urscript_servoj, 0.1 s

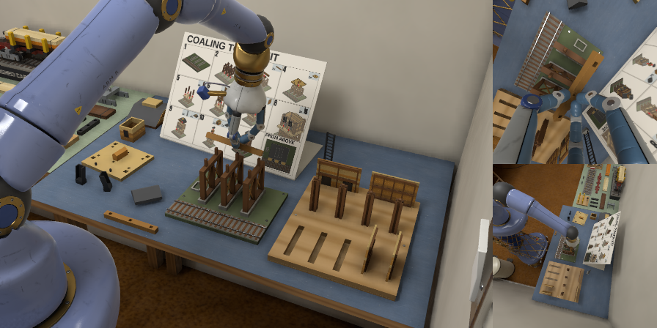R joints 11 55 4 67 6 59 -14, 648 -54 143, 1 14 -99, 100 4 2, 8, tips 0 -17 146, 7 7 145, -7 7 145. Torso joints 573. Base. Camera -233 -472 733, 76 34 -56, 42 -91 1
servoj([0.1835, 0.9615, 0.0637, 1.1608, 0.0988, 1.0308, -0.2438])
rq_move(240)
set_thumb([0.000, -0.017, 0.146])
set_index([0.007, 0.007, 0.145])
set_middle([-0.007, 0.007, 0.145])
set_torso([0.573])
set_base([0.000, 0.000, 0.0000])

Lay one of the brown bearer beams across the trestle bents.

servoj([0.1885, 0.9864, 0.0648, 1.1389, 0.0998, 1.0210, -0.2514])
rq_move(254)
set_thumb([0.000, -0.012, 0.144])
set_index([0.006, 0.004, 0.143])
set_middle([-0.005, 0.002, 0.143])
set_base([0.000, 0.000, -0.0002])
